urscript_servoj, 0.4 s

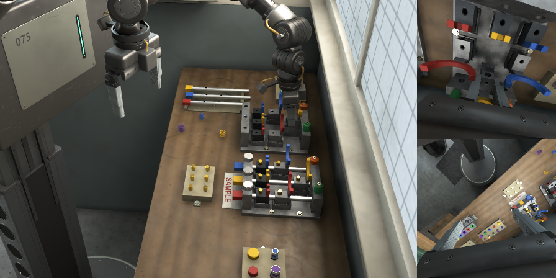R joints 134 -5 -96 119 -57 33 -138, 312 43 406, 0 0 -100, 0 100 0, 110. L joints 66 71 -92 89 -60 -12 134, 445 573 67, 12 7 -99, -48 88 0, 25. Torso joints 874. Base. Camera 875 -577 964, -42 65 -63, 84 54 0
servoj([2.3455, -0.0909, -1.6728, 2.0796, -0.9937, 0.5683, -2.4116]) # right
rq_move(0) # right
servoj([1.1599, 1.2466, -1.6007, 1.5507, -1.0518, -0.2169, 2.3320]) # left
rq_move(197) # left
set_torso([0.874])
set_base([0.000, 0.000, 0.0000])

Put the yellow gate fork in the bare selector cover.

servoj([1.1424, 1.2379, -1.6041, 1.5402, -1.0307, -0.2194, 2.3217]) # left
rq_move(255) # left
set_base([0.000, 0.000, 0.0002])
